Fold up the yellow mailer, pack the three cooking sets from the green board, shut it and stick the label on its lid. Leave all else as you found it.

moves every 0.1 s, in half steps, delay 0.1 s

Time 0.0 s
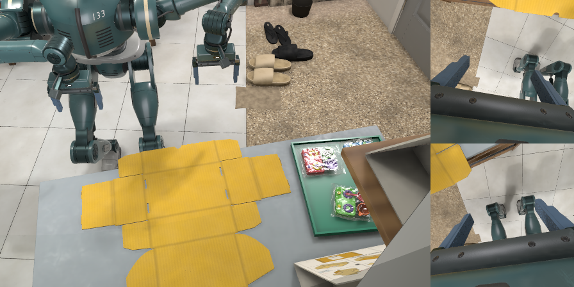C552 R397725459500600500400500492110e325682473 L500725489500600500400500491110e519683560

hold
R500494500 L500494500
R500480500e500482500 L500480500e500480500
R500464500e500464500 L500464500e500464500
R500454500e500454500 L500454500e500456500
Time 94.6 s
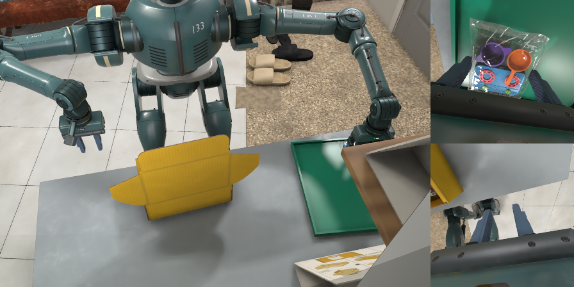C552 R410735429500600500402500481037e345679466 L616761444500600500401500486101e602692517

L421452495e498486505
L405472494501498502500e499486498
L398478494501496502500
L397482496
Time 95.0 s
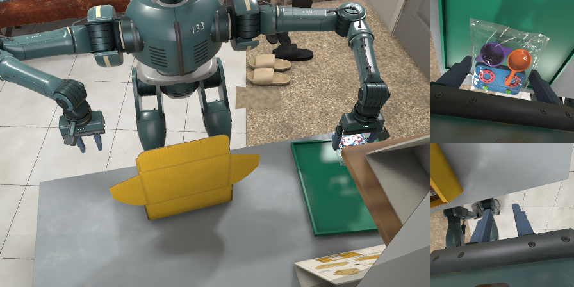C552 R410735429500600500402500481037e345679466 L602749443500600500401500485101e602689519

L399482495501496502500
L398482494
L401482494501496502500
L401480494
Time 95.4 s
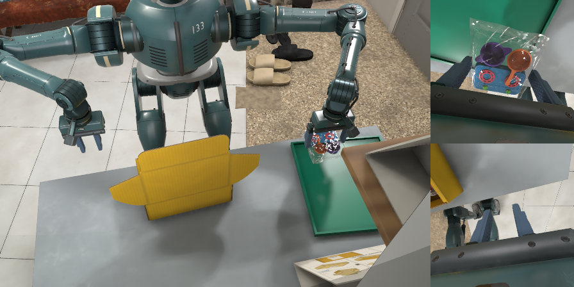C552 R410735429500600500402500481037e345679466 L579745442500600500402500482101e601688515

L401480494500498500500e486472451
L399482491500496500500e483468444
L400484488
L401488485501498502500
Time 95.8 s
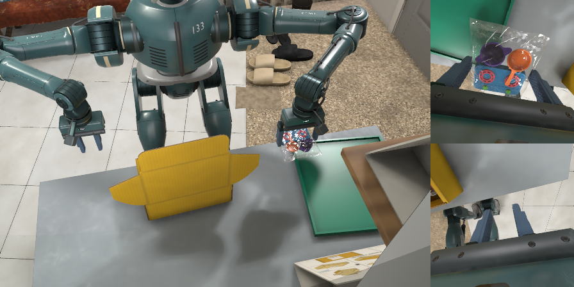C552 R410735429500600500402500481037e346679466 L558741441501600500402501479101e599682504

L401488483501498502500
L401490478
L402494476500498500500
L404496470500496500500e442478422
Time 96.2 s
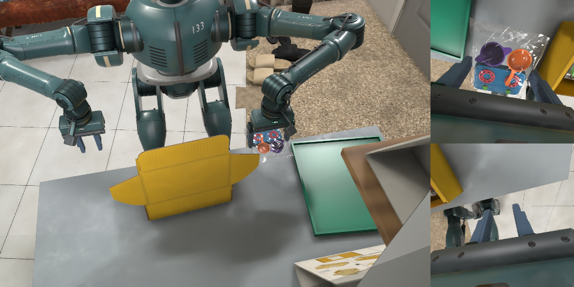C552 R410735429500600500402500481037e346679466 L536738437500600500403500477101e591678488

L404498466e437480424
L405498463e432488427
L405500463498498501500e428492433
L405502463e424496438
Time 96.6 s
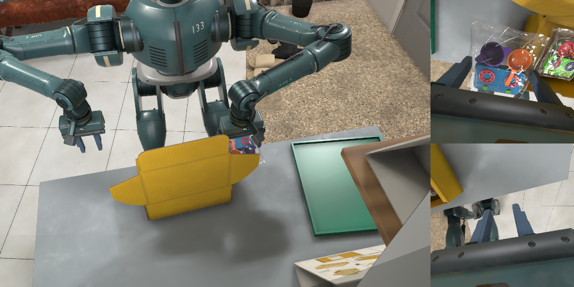C552 R410735429500600500402500481037e345678466 L515738430501600501403501476101e577674471

L405500463e420496444
L405500463e416498449
L405500463500498500500e412502455
L407500462e410506460
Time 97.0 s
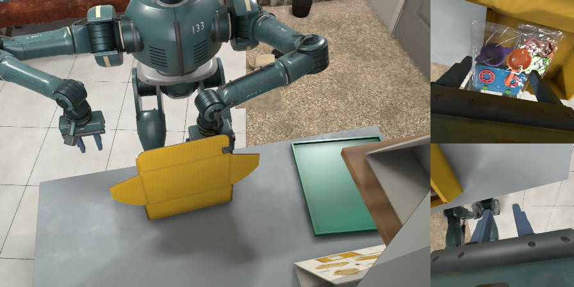C552 R410735429500600500402500481037e346678466 L493738422500600500403500475101e559674458

L413500466498498501500e415506469
L446500478
L483500493
hold
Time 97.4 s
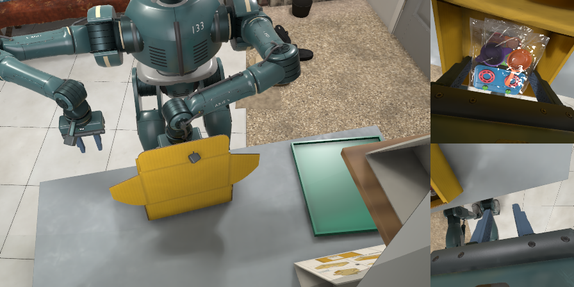C552 R410735429500600500402500482037e345679466 L476738415501600500404501473101e542675451

L502500499
L502508499
L502542499
L502578499
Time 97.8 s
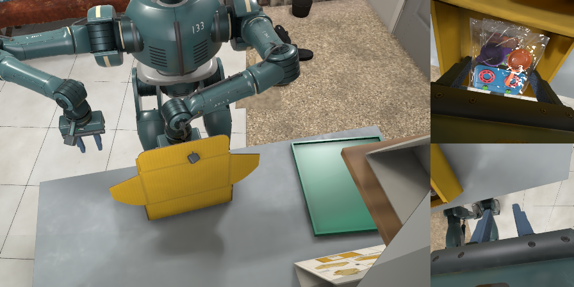C552 R410735429500600500402500481037e345679466 L476738415500600500404500473101e542675451

L500580500
L500558500500500500510
L500530500
Le497500499
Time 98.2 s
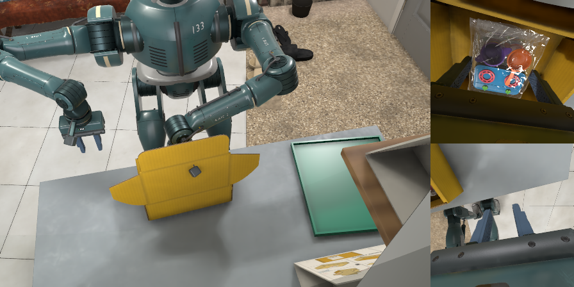C552 R410735429500600500402500482037e345679466 L476753415500600500404500473101e542683450

hold
hold
hold
hold
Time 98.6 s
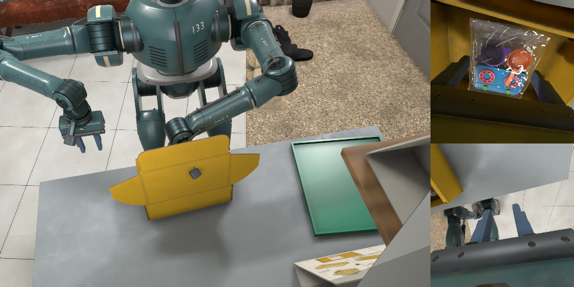C552 R410735429500600500402500482037e345679466 L476755415500600500404500473110e542683450

hold
R504494495504512498500 L501458502
R508490489507522496500 L506420504500502500493
R509488487506526495500 L532422515500512500500
R509488487506528495500 L561446527500522500488e564464528
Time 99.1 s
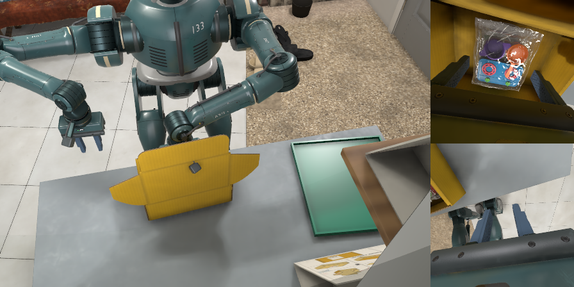C552 R411734427501600502401501490037e346678465 L477746415500600500404500474107e543679451

R510488488507528496500 L577464537501526502500
R510486488507528496500 L584476542500528500491
R509488487506526495500 L589482542502530499500
R509488487506526495500 L588482541500532500492
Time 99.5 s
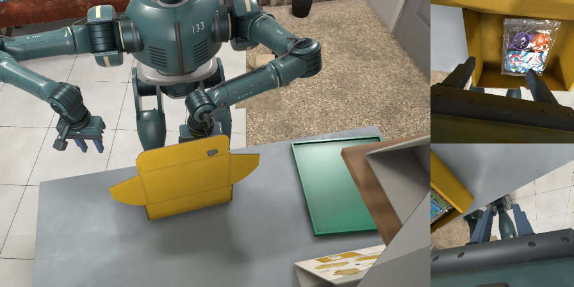C552 R413731425506600507401505511037e348676463 L492737423500600499400499492086e559674458

R510488488506528495500 L583482536498532501500e579496559
R510488488506528495500 L580482533497534504494e572498562
R509488487507526496500 L572482526494534505500
R509488487507526496500 L562482520492534506494
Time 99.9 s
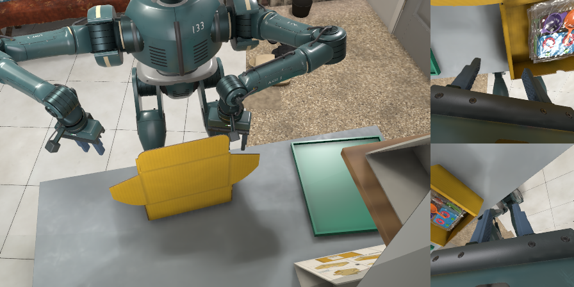C552 R415729422512599510405508531037e349675462 L511733431498600498401498517072e577674471

R510488488506526495500 L554482513491532509500
R510488488506526495500e505490497 L547482508489530510496
R509488487506528495500 L541484506488530511500
R509486487506528495500 L538484505488532511496
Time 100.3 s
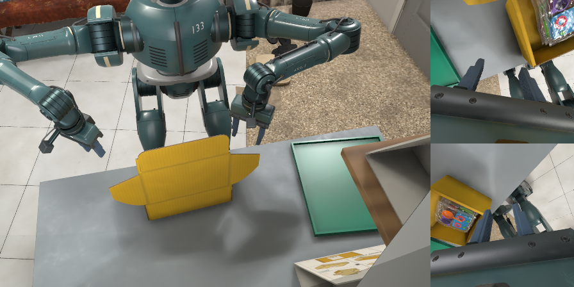C552 R417726419517598512414509550037e350674461 L523729434490599492409494540062e589677484

R509488487507526496500 L535484502488532513500
R510488488507526496500 L533484499487530514496
R510488488506528495500 L532484497487528514500
R510488488506528495500 L528484497487528514496
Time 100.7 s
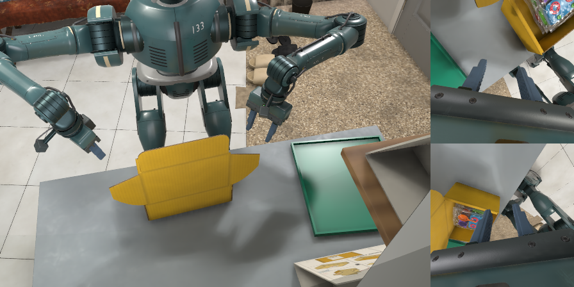C552 R419723416523596513426508567037e351673460 L531725434478597486422491561054e596682496

R509488487506526495500 L525484496488530515500
R509488487508526494500 L526484494486530516497
R509488487509526495500 L526484494485528514500
R509488487507526496500e505490497 L524484494487528514496
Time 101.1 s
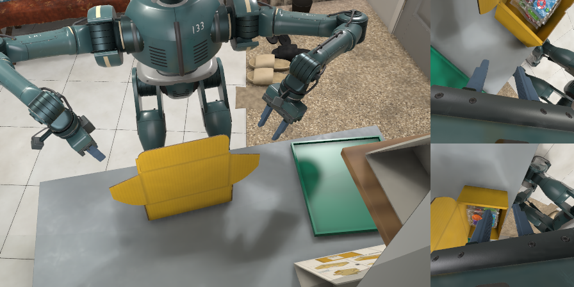C552 R421720414530594513442507581037e352673459 L537722434464592483438490578047e599685504

R510488488506528495500e503490501 L524486494487530514500
R510488488506528495500 L524486494485530514497
R510488488506526495500 L524484494486528516500
R509488487506526495500 L526484494488528515496
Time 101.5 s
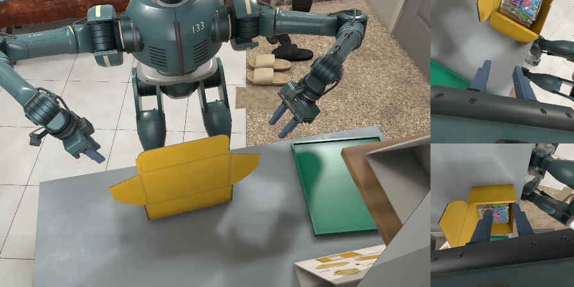C552 R423718411536593512460504592037e352671459 L542718432451585483458493590040e600688509

R509488487507528496500 L526484494485530514500
R508488489507526496500 L522486495487528514500
R505492493503516496500 L514492497491516509500
hold
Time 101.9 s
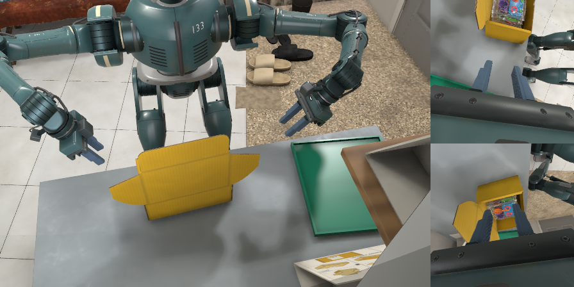C552 R425715408541591509479500598037e353671459 L548715431438577487479499598036e601690510

R500500500500500500500
hold
L500500500 B499499500
B494495503
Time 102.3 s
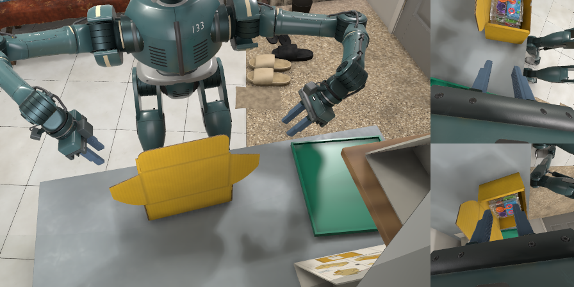C552 R425715408542591508482500598037e353671459 L548715431437576487481500598036e601690510

B485488507
B475479511
B468473514
B465470516
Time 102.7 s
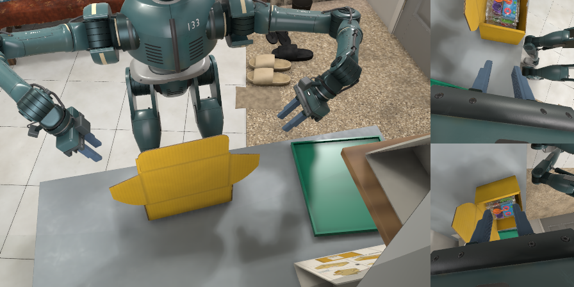C552 R423715411541591509480500598037e348671462 L546715436437576486479500598036e595690517

B465471516
B469474514
B477481510
B488489506
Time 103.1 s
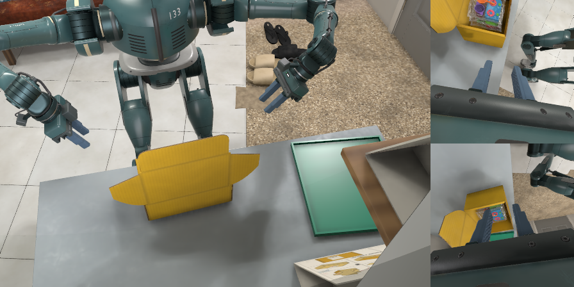C552 R411715422541591510475500597037e336671469 L533715454438576483474501597036e580690535

hold
hold
hold
hold
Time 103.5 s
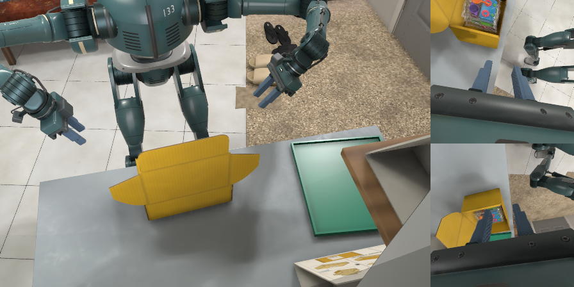C552 R409715424541591511474500597037e333671470 L530715457438576482473500596036e577690539

hold
hold
R518498469 L502500465
R535496437 L507500429
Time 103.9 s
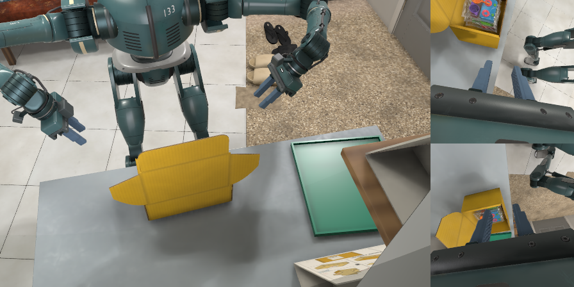C552 R410715423541591511474500597037e333671470 L531715456438576482473500596036e577690539

R544498424 L508502415
R542496427 L508500418
R542494427e571488455 L508498418
R542496425e577492457 L508498415e467488422
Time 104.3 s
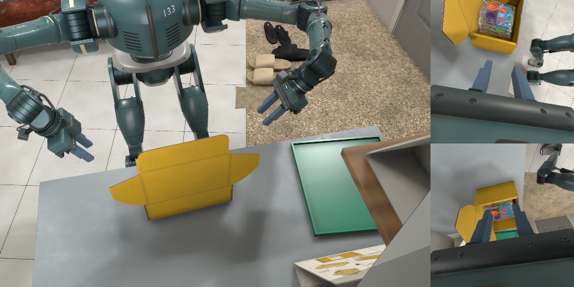C552 R418714408541591511474499597037e346668459 L532715438438576483474500596036e573689523

R542496423e581500457 L509500417e460486422
R540494424e586506458 L508498418e450488420
R541494425e597510462 L507500416
R539496431497498499500 L508500422
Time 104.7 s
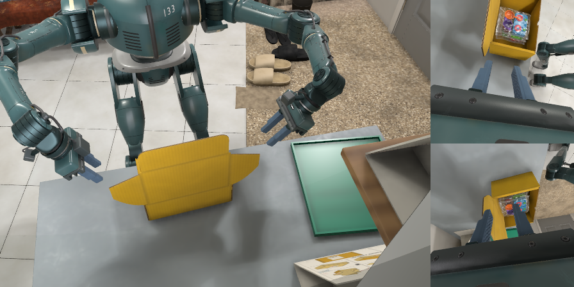C552 R427713391541591512474499597037e364668450 L534714420437576483474500597036e565687506

R526498458 L505500453
L503498483
hold
L500498500499500498500
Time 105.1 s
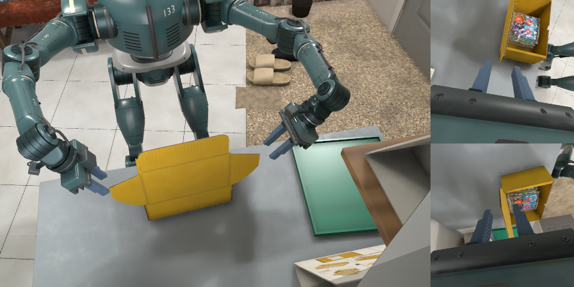C552 R431712384541591511473500596037e378670445 L534714412438576483474500596036e555686494

hold
R499500498
R505514502500500500494 L488512499500500500495
R517542507 L470536499
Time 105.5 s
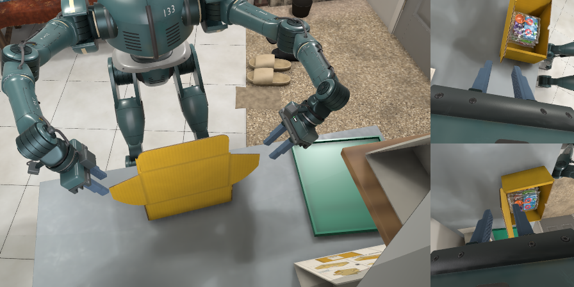C552 R431712384541591511473501596037e378670446 L534715412438577483474500596036e555686494

R525562510500500500486 L458554497500500500488
R528566511 L455558491
R522550509 L464544491
R511524504 L482522496
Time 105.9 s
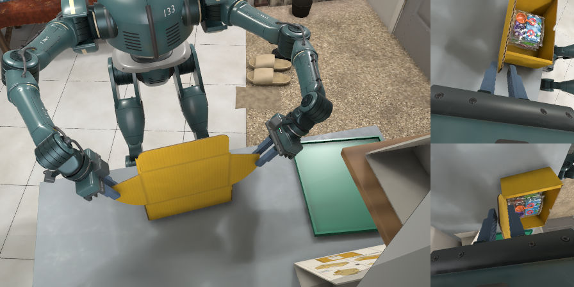C552 R437725386541591511473500596020e377674445 L525726411438577483474500597020e557691495

hold
hold
R500500500502500499480 L502500499500500500480
hold
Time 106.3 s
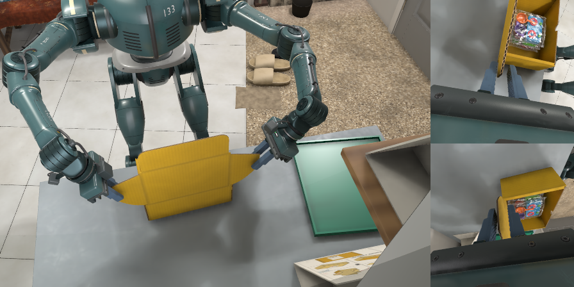C552 R437726386541591511473501596020e377675444 L524727410438577483474500596020e556692495

hold
hold
hold
hold
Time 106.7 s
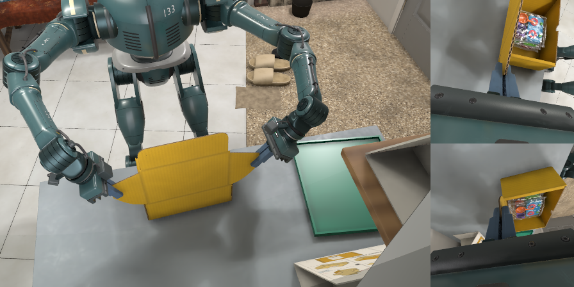C552 R437726386541590512473500596002e377676444 L524727410438577483474501596002e556692495

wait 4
R502500499
hold
hold
hold
R500500509498516501500 L496500509502484499500e523494528
R497500517498532501500 L493500517502470499500e541492551
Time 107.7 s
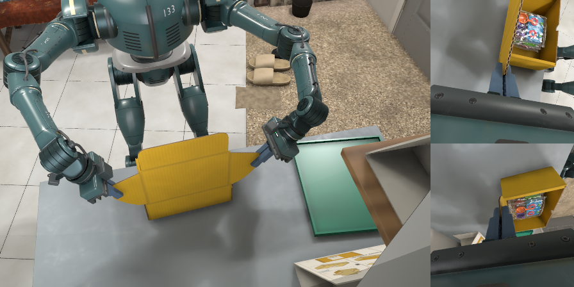C552 R438726386541590512473500596002e377676444 L524727410438577483474500596002e556692495

R497500521498536501500 L490500521500464500500e543496554
R499500521501536502500 L489500519503464501500e534494550
R502500521501536502500 L488500517503464501500e528488546
R502500521500536500500 L487500518500464500500
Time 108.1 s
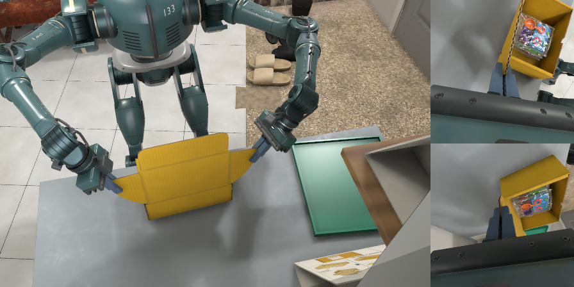C552 R437726390543590501498500600002e367671448 L523727414445577468450500587002e565691506

R502500521500536500500 L486500516500466500500
R504500521501536502500 L485500514503466501500
R505500518501536502500 L484500513503464501500
R506502517500536500500 L482500514503464501500
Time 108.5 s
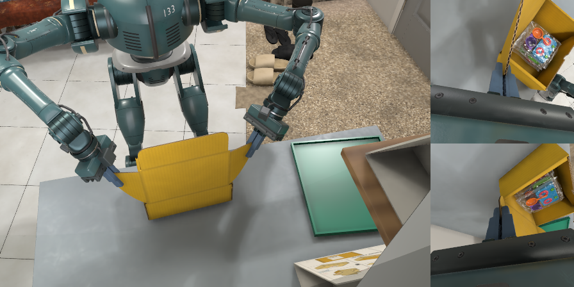C552 R438726394541590489525500597002e362666452 L520727417455577454429501570002e570688514

R507502519500534500500e496480511 L481502512503466501500
R509502518501534502500e499486507 L482502509503466501500
R511502517501534502500e502492504 L482502509503466501500
R513502516501536502500e505492502 L479502508503466501500
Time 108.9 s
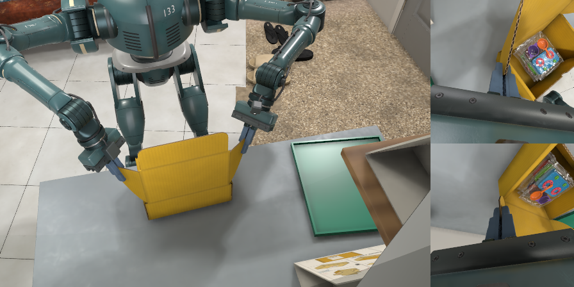C552 R439726398537590478550500586002e361661454 L517727420469576443412501548002e571685517

R513502516501536502500e511492499 L479502508503464501500
R514502515501534502500e518486500 L480502505503464501500
R514502513501534502500e521486498 L481504503503466501500
R515502512500536500500e525490496 L480504501503466501500
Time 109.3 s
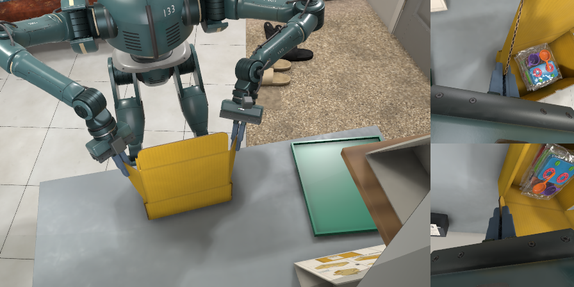C552 R442726401530590469572500570002e363659455 L513727422486576437403501523002e569681515

R517502512500536500500e528488497 L480504501502464499500
R517504512498534501500 L480506501500464500500
R517506512497534499500e532488497 L480506501498466501500
R516508514495534498500e528498493 L480508501496466500500
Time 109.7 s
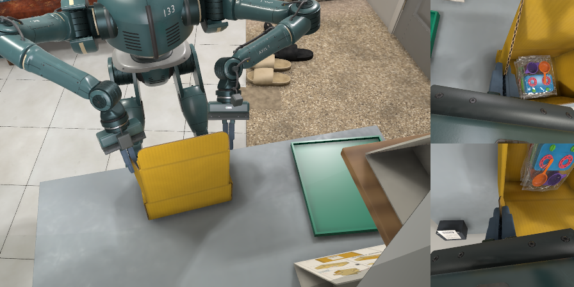C552 R445726404521590461588500548002e369655454 L508727422504575434400501496002e564679507

R514510515489532496500 L481512503490468498500
R511516517484528495500 L483516506483472497500e470502464
R507520519478520491500e514502497 L486522512478480496500e479510472
R501524520473512491500e504518489 L489524514473486496500e485520479
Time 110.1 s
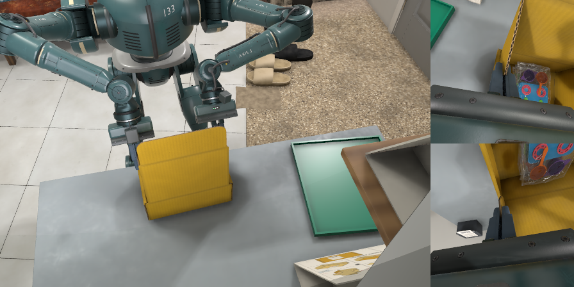C552 R449728407514585449597500525002e375653454 L504728423521568430404500472002e558679498

R497528517471506492500e502524486 L494528514470492495500
R495530516470502490500e499534480 L497530515469498491500
R494532514470500493500e499548476 L498530514469500491500
R495532512470496493500 L500530513470502490500
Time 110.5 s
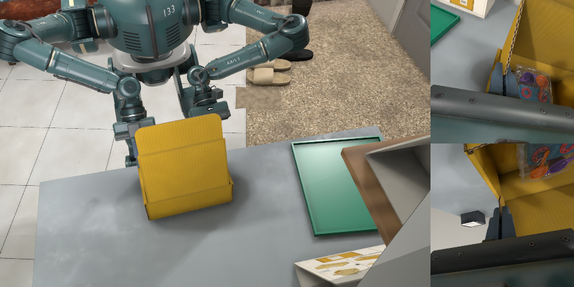C552 R449733411516569429598497520002e375658451 L502733426528548417406498467002e555684494

R490528507475488499500 L506526512478510487500
R487522505480484505510e484530490 L510520511486518485500
R490514503491488505509e482522496 L505512506493512490500
hold
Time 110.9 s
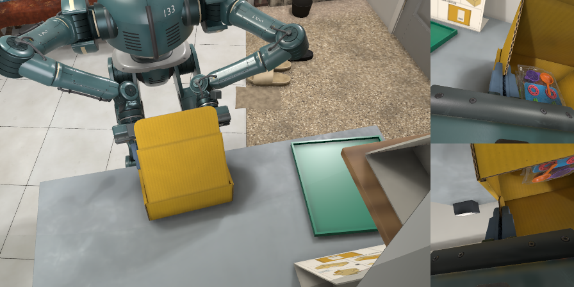C552 R447738413523552418596501528007e373667447 L503739429524528407403501475002e556691495

hold
R499498498500502500511
hold
hold
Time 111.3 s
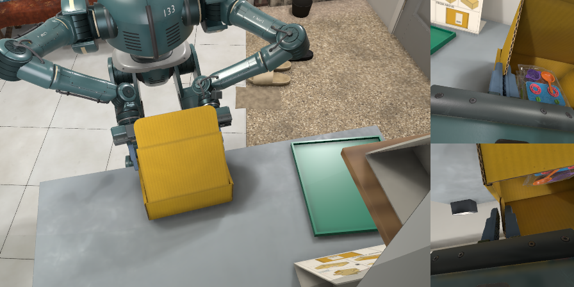C552 R446739413524551418596502529011e372668447 L503739429524527407403502476002e556691495

hold
R500500504503500501500
R493504526516500505500
R484504548528498511500
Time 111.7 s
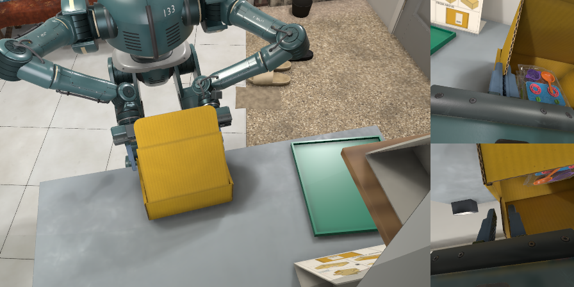C552 R446739414524552418596502529022e372668447 L503739429524527407403502476002e556691495

R483488551526490516500
R489468544521482519500e461470524
R493454535514474520500
R494446528508470521496
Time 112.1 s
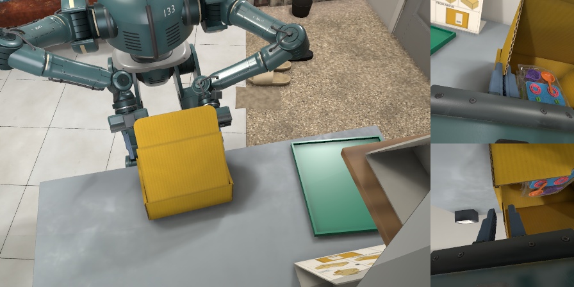C552 R443736424523568430593506536022e366662452 L503739429524527407403502476002e556691495

R497442524506468521500
R498442523508470521500
R502444521508470521500
R505444518506468521500
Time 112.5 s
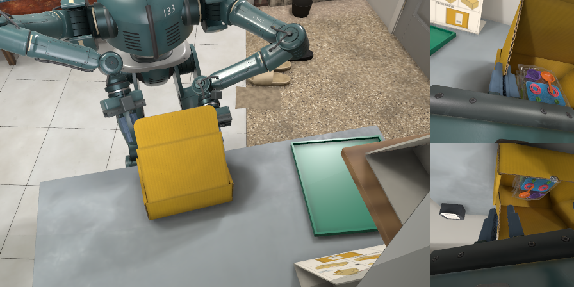C552 R442724429527576441580516557018e359653460 L503739429524527407403502476002e556691495

R507444514505468520500e492472529
R511446512507468519500
R518446509508468521500
R521448505506468521500
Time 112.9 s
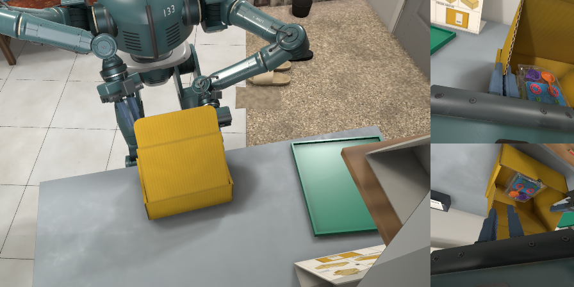C552 R444711433528583451561524575018e357647466 L503739429524527407403502476002e556691495

R521448503506468521500
R522448500506470521503
R526452498508470521500
R530456494507468519509
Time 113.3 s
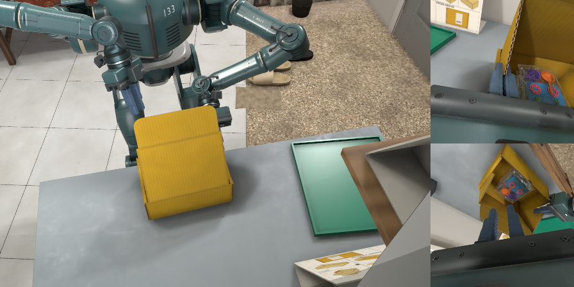C552 R448701434525588461541527587018e362644465 L503739429524527407403502476002e556691495

R535466485505468520500
R541478475506468521513
R547490465506468521500
R552496458505468520517
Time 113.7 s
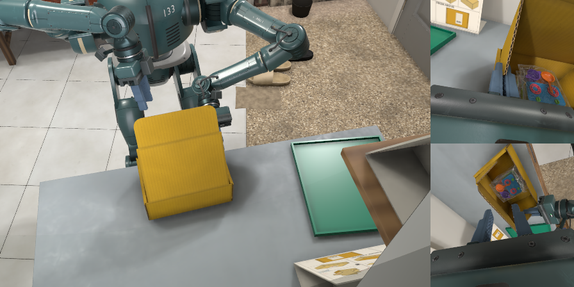C552 R456692431518594472512526596039e373644462 L503739429524527407403502476002e556691495

R555500454505470520500e589512482
R556506451505470520507e596516485
R562520446504472516500e603530486
R564534445505478513500
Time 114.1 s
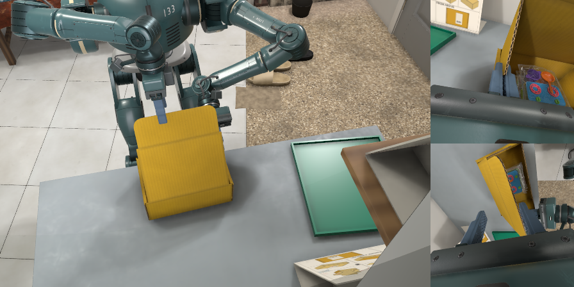C552 R468692421509598481485521597058e393646457 L503739429524527407403502476002e556691495

R542526463502488508500
hold
hold
R499500498
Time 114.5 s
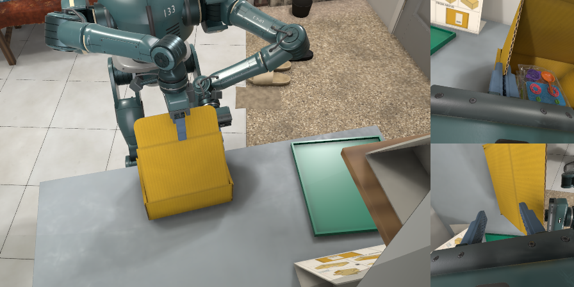C552 R477697414504599484474516595058e408653455 L503739429524527407403502476002e556691495

R501502502
R497512524502500499500
R490522547
R488532551497502499500
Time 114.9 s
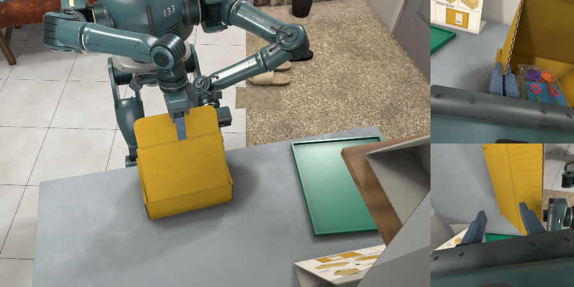C552 R476698416504599484474517595058e406652455 L503739429524527407403502476002e556691495

R490540541490502498500
R491546531489500496500
R494548519489498496500 L502500499
R497548508487500497500
